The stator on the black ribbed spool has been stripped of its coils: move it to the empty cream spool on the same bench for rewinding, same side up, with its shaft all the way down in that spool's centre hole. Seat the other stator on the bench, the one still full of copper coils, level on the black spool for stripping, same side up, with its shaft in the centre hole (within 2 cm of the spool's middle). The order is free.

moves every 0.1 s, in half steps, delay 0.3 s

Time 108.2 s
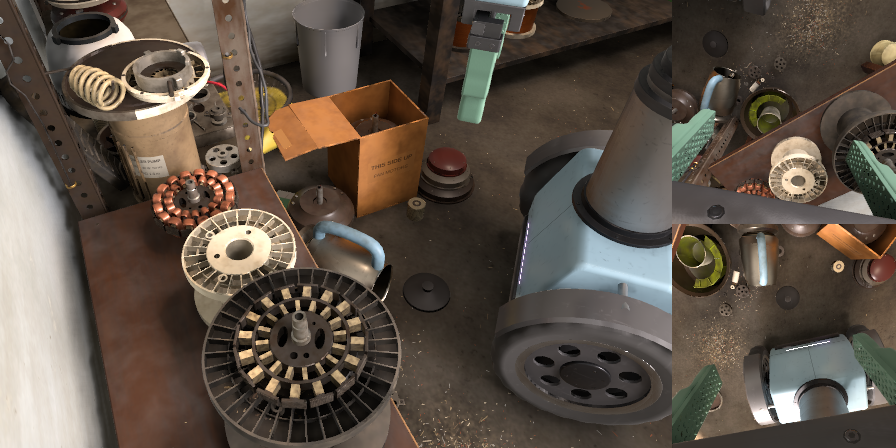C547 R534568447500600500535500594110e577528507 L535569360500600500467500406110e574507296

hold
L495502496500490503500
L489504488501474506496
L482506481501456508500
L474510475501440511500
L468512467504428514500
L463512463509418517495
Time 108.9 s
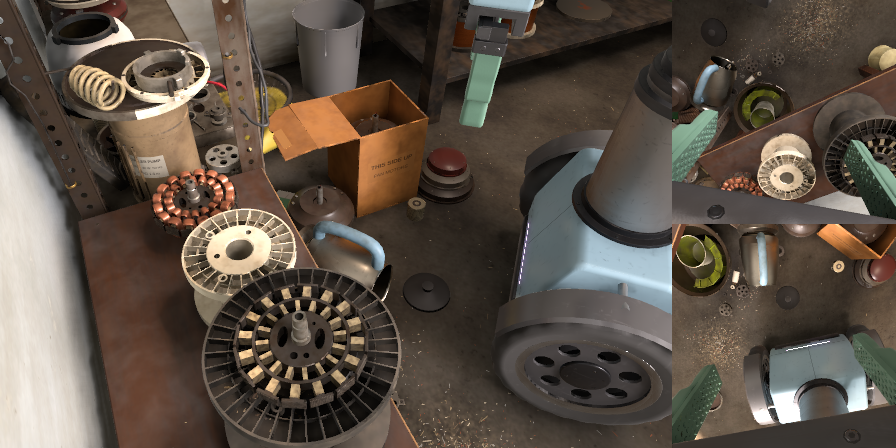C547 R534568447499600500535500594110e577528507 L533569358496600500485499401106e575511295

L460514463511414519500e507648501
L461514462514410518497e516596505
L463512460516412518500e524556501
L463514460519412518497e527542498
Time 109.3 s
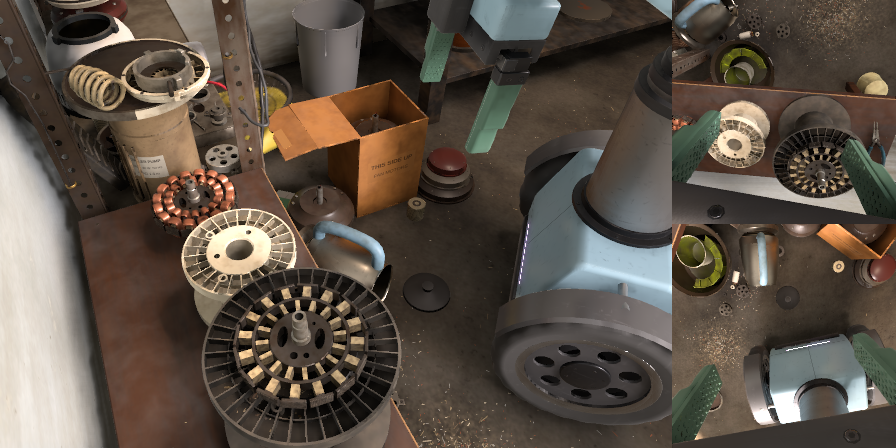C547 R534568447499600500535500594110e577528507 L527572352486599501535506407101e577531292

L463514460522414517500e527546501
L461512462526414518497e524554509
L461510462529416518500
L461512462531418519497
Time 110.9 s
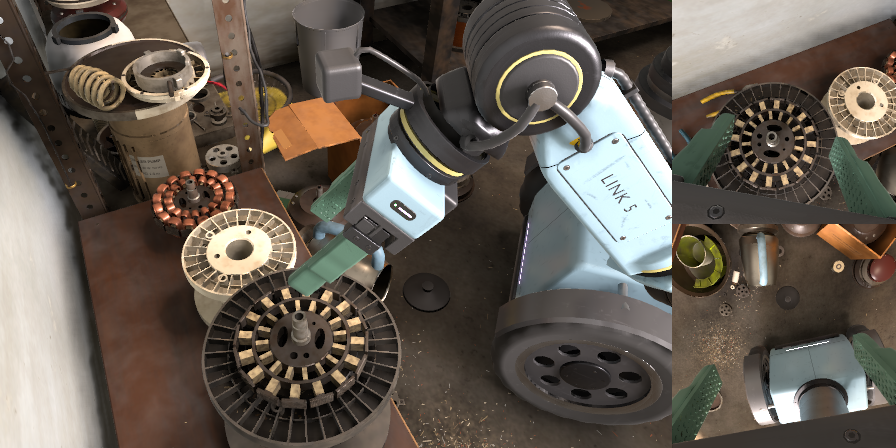C547 R534568447499600500535500594110e577528507 L494583316438578499506507600080e582590324

L500500500
hold
hold
R500506500 L500506500
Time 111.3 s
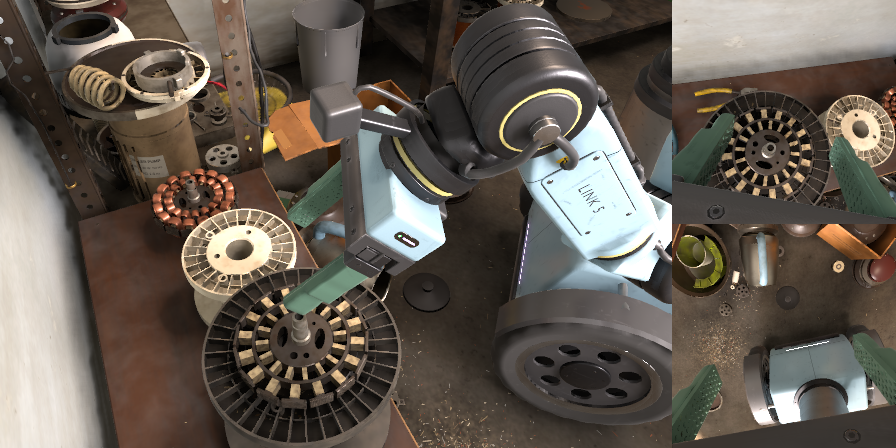C547 R534568447499600500535500594110e577528507 L493583315436576498496500600080e579593332

R500520500e500518500 L500518500e500518500
R500532500e500534500 L500532500e498534499
R500536500e500538500 L500536500e497538498
R500524500e500528500 L500524500e497528498
R500510500 L500512500
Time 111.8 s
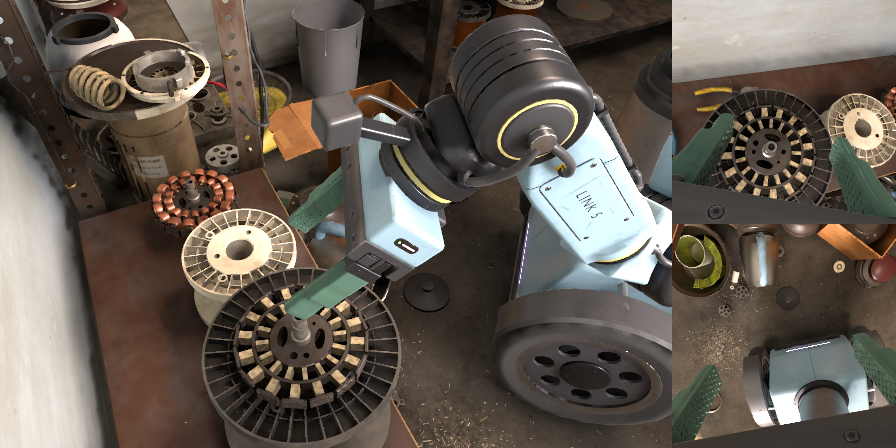C547 R534571447499600500535500594110e577530507 L493586315436577498496500600080e579594332

L500502500
R500500500
hold
hold
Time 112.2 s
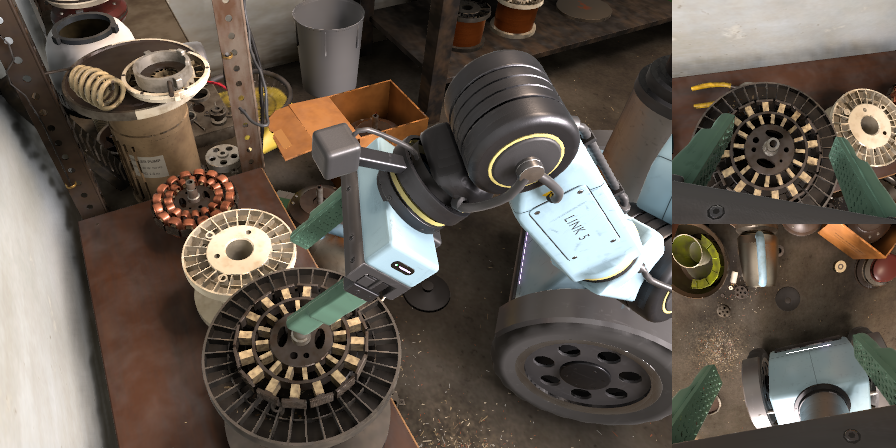C547 R534575447499600500535500594110e577536507 L493591315436576498496500600080e579601331

L497516498500500500476e498508519
L495534496500500500465e496516538
L492548497e497520552
L491556495500500500475e497520559
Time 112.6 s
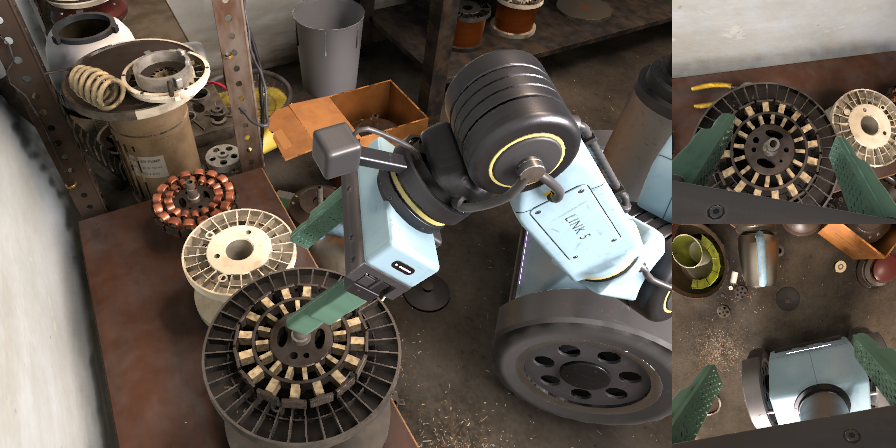C547 R534575447499600500535500594110e577536507 L493591315436576497496500600080e579600332

L490552497e495516555
L493542499e494512546
L496530499e495508535
L498520499e497504523
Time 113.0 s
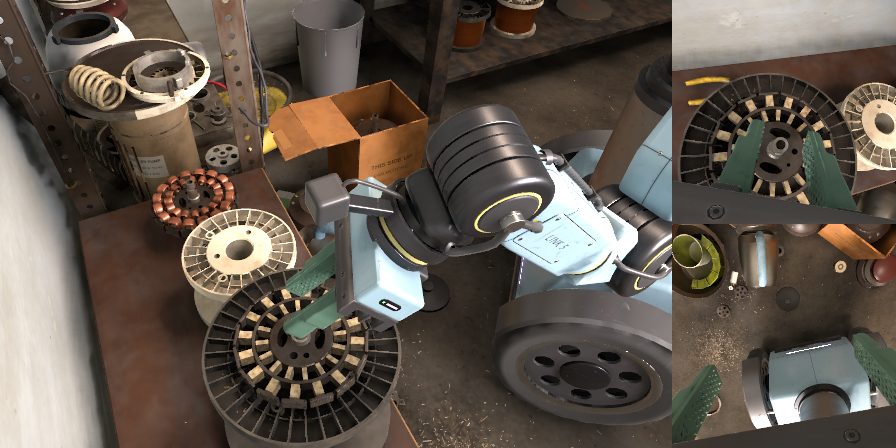C547 R534575447499600500535500594110e577536507 L491603314436577498497500600034e578605345

Le498502512
hold
L500500500
L500500500500500500466
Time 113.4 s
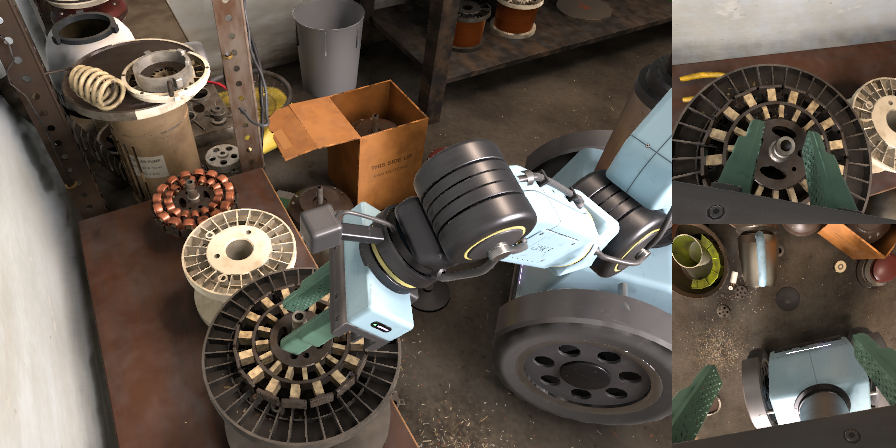C547 R534575447499600500535500594110e577536507 L491608314436577498497500600034e577606350

hold
hold
hold
hold
hold
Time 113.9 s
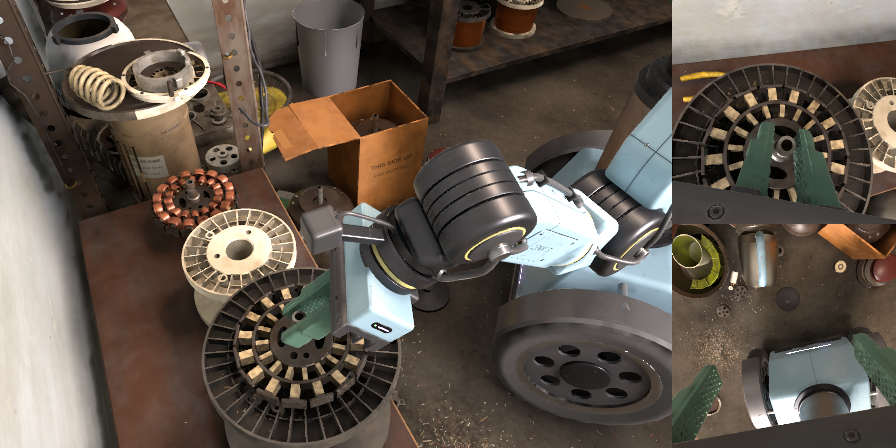C547 R534575447499600500535500594110e577536507 L491608314436577498497500600015e577606350

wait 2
L500486500
L501470498
L500444500
L500420500
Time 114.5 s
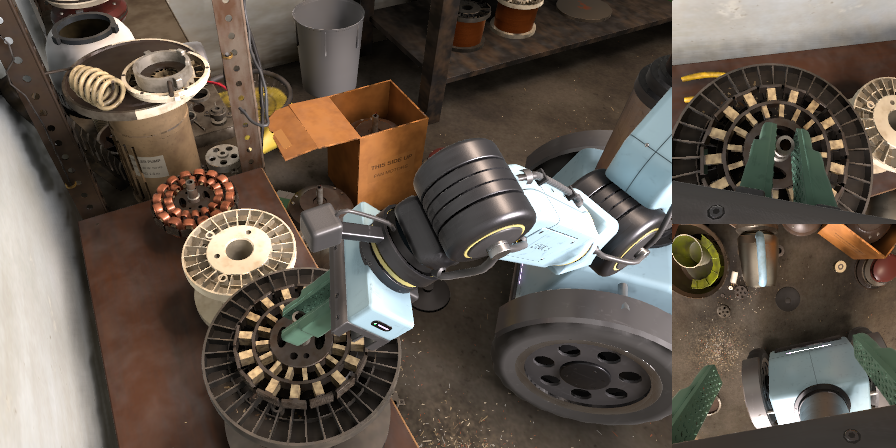C547 R534575447499600500535500594110e577536507 L491608314436577497497501600015e577606350

L498402509
L492400519499504502500e454466481
L478420547498510503500e459470493
L464452571500514503500e466480517
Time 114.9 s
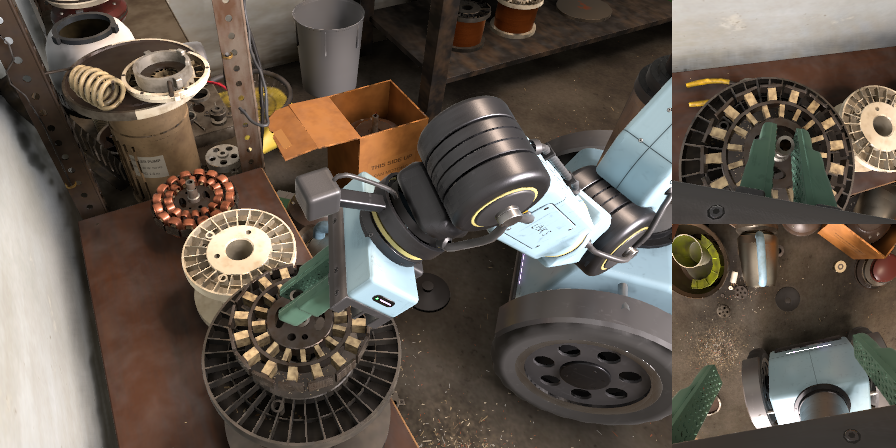C547 R534575447500600500535500594110e577536507 L490594315437578498497500600014e570601347

L457484586500516503500e477492533
L457504586499516502500e487500536
L459522585500516500500e495506542
L458534582502516501500e496506560
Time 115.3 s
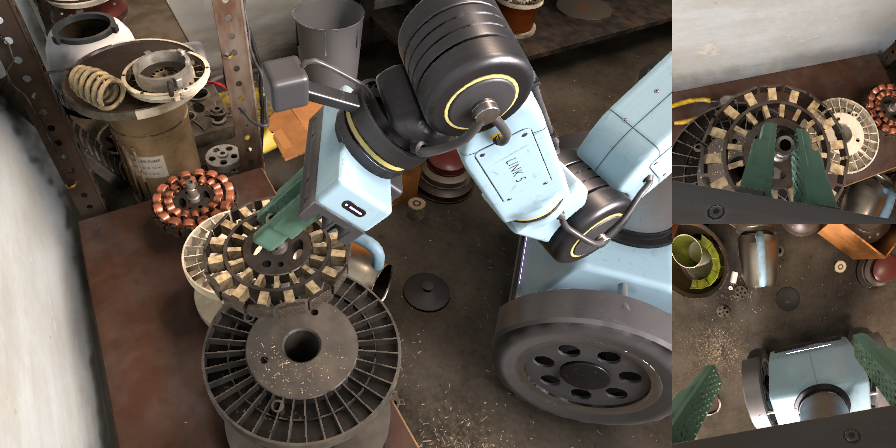C547 R534575447500600500535500594110e577536507 L484584326436577503504500600014e563597347

L462544577502516501500e500508561
L463546573500516503500
L470544560499514502500
L477538548500510500500
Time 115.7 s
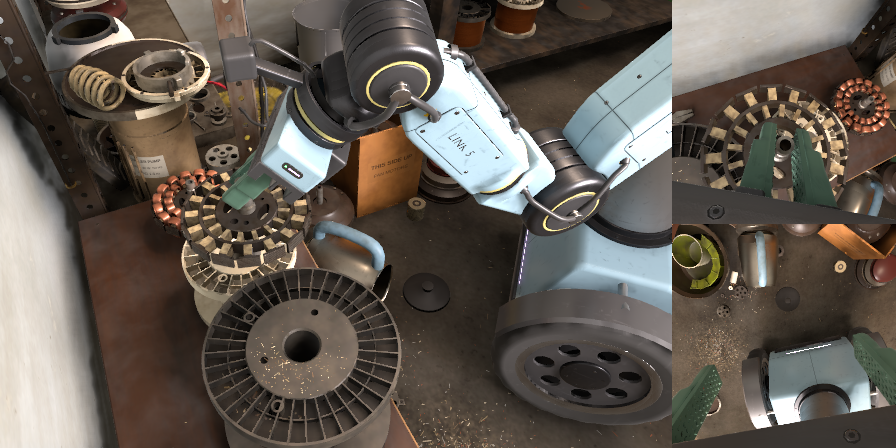C547 R534575447500600500535500594110e577536507 L475591344437577510516500599014e561597357

L487528533502506501500
L492518519502504501500
L498506509
hold
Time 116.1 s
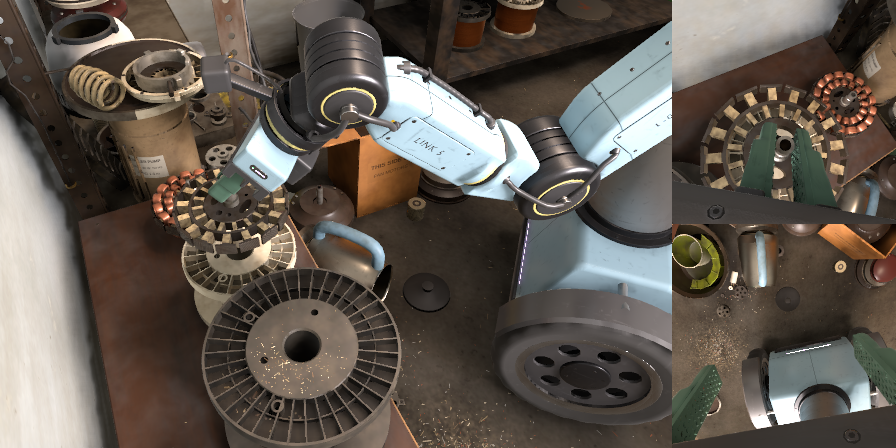C547 R534575447500600500535500594110e577536507 L468602356438577516525500597014e562599365

L503492500499500502500
L503492500
L503494500
L503504502
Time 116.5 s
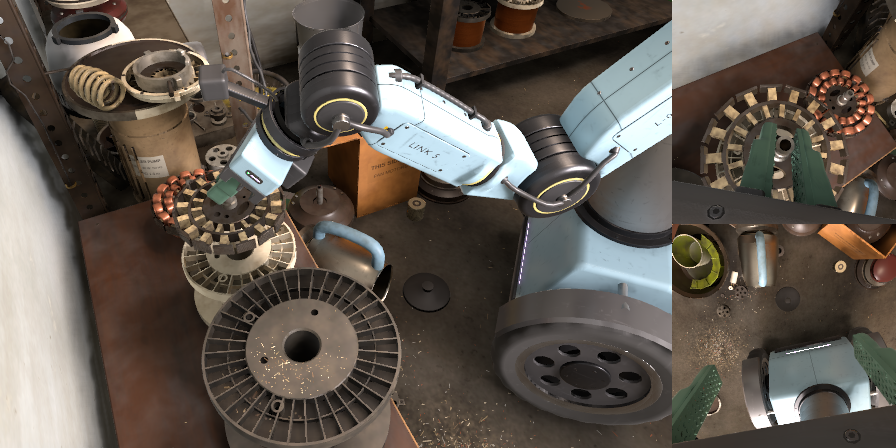C547 R534575447500600500535500594110e577536507 L468605358439577517526500596014e563599366

L503518502
L503532502
L502538501
L502542501e519514495
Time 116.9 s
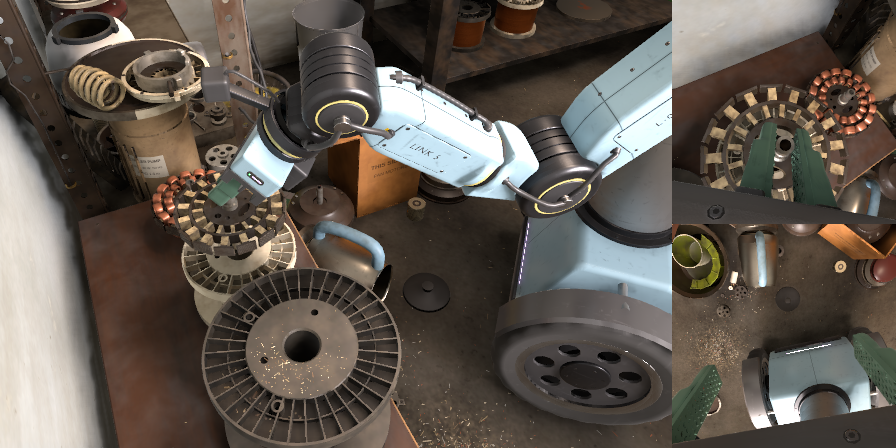C547 R534575447500600500535500594110e577536507 L468607358438577517526500596014e563600366

L502542501502500501500
L501536498
L502526501
L503514500
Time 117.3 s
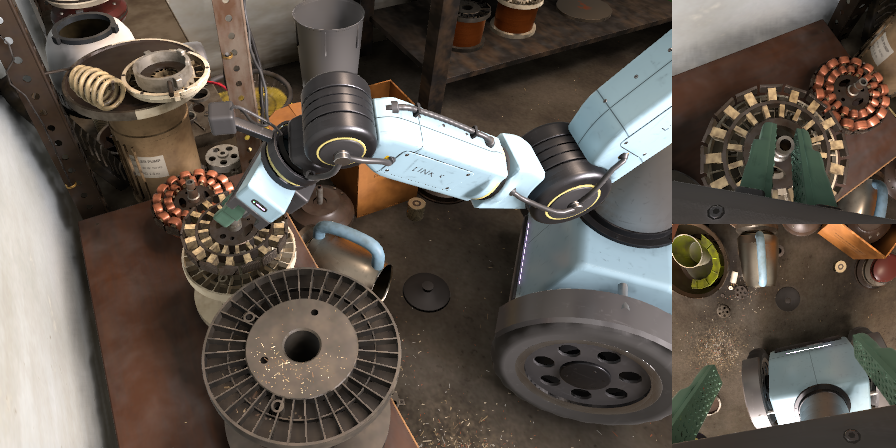C547 R534575447500600500535500594110e577536507 L468617359438577517526500596014e567602367

L501512498500500500516
L500504497
hold
L504506501
